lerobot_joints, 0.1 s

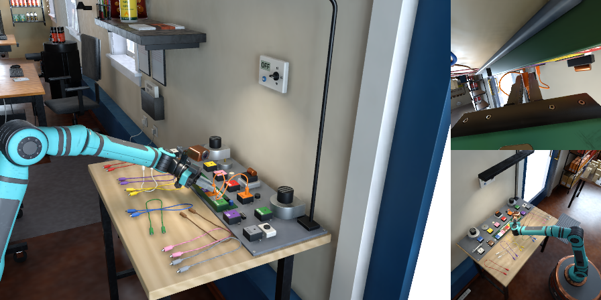R joints 4 20 96 -80 57 109, 906 -236 63, 37 -85 -38, 91 40 0, 13. Camera -128 -1201 802, 70 61 -38, 66 -75 2
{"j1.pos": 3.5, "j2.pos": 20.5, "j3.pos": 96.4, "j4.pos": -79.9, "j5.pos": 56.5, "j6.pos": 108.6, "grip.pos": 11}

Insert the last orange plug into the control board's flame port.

{"j1.pos": 3.5, "j2.pos": 20.7, "j3.pos": 96.7, "j4.pos": -80.2, "j5.pos": 56.4, "j6.pos": 109.1, "grip.pos": 0}
